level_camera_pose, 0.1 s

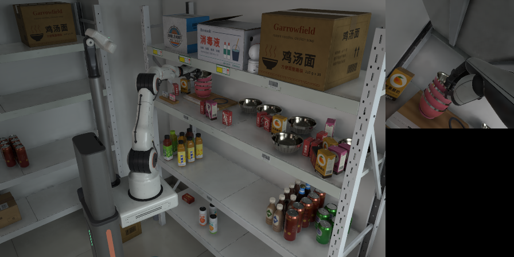R 9 610 2072, 46 74 49, 49 -67 55, 4, tips 22 53 177, 34 79 178, 9 78 178, -14 60 79, -31 59 72. Camera 768, -1 43 90, 100 3 0
R502653768546574549549433555004t500500500i500500500m500500500r500500500l500500500

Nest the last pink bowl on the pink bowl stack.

R502652768546574549549432555000t500510497i499497498m500495498l501500500
